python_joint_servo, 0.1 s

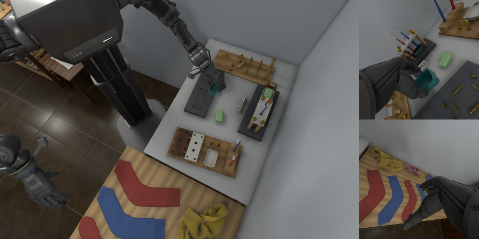R joints -30 129 2 125 46 -28 89, 470 -320 336, 0 0 -100, 100 0 0, 81, tips 13 -10 103, 18 89 104, 3 90 105, -11 90 102, -24 88 86. L joints -26 31 9 120 6 -67 37, 355 392 130, -6 8 -99, -89 -45 1, 36, tips 13 -15 104, 20 -63 105, 5 -63 105, -8 -36 47, -18 -35 43. Torso joints 921. Base. Camera 748 12 978, -37 15 -92, 54 84 -8
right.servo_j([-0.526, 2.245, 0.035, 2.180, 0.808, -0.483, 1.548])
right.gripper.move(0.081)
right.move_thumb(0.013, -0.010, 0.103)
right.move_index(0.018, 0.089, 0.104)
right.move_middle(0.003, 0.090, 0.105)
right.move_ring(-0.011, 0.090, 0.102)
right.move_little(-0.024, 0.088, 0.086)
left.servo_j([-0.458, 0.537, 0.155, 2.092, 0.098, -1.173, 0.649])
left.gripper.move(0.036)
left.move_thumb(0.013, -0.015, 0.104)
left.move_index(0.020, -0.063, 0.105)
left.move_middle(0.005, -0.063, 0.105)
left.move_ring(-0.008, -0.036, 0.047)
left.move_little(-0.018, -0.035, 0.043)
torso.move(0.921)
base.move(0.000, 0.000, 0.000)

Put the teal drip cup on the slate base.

left.servo_j([-0.473, 0.363, 0.032, 2.073, -0.186, -1.181, 0.761])
left.gripper.move(0.021)
left.move_thumb(0.014, -0.027, 0.103)
left.move_index(0.019, -0.057, 0.104)
left.move_middle(0.005, -0.058, 0.104)
left.move_little(-0.018, -0.036, 0.043)
base.move(0.000, 0.000, -0.001)
